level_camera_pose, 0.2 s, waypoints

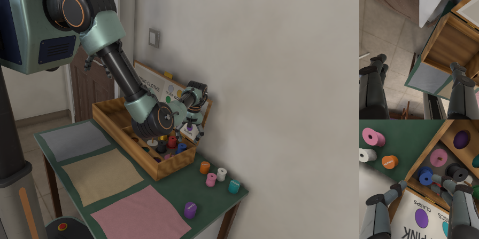R 114 597 868, 0 100 0, -99 0 13, 51, tips 0 -34 146, 12 33 146, -12 33 147. L -387 478 1246, 0 100 0, 91 0 -42, 126, tips 0 75 145, 12 -74 147, -12 -74 147. Base. Camera 736, 6 50 86, 99 -13 0
R529649467500600500401500513051t500500500i500500500m500500500 L403619561500600500591500458126t500500500i500500500m500500500 B500500500

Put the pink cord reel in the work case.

R537649458500600500401500511051i500501500
